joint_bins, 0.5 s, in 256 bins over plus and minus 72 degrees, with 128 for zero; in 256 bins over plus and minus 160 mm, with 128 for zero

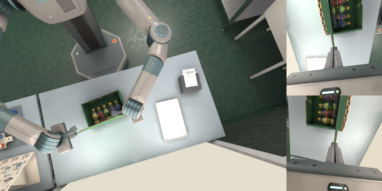R joints 91 24 -91 68 -88 91 -47, 737 -172 197, -3 0 -100, 100 3 -3, 2. L joints 86 25 -81 71 -95 97 -43, 727 179 196, -4 0 -100, -100 -3 4, 2. Torso joints 736. Base. Camera 798 202 1132, -14 5 -99, 34 94 0

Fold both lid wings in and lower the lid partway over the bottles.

128 134 128 146 127 126 185 0 126 133 130 145 127 128 185 0 128 128 128 128
